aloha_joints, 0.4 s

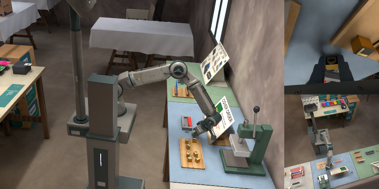R joints 78 65 -20 81 45 67 -161, 139 -520 20, 38 33 -86, -66 75 0, 23. Torso joints 584. Base. Camera -1305 -346 1107, 86 11 -50, 16 -99 6
[1.358, 1.135, -0.353, 1.410, 0.780, 1.172, -2.814, 0.21, 0.584, 0.000, 0.000, 0.000]

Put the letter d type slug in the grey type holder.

[1.199, 0.967, -0.430, 1.617, 0.793, 0.978, -2.714, 0.11, 0.584, 0.000, 0.000, 0.000]
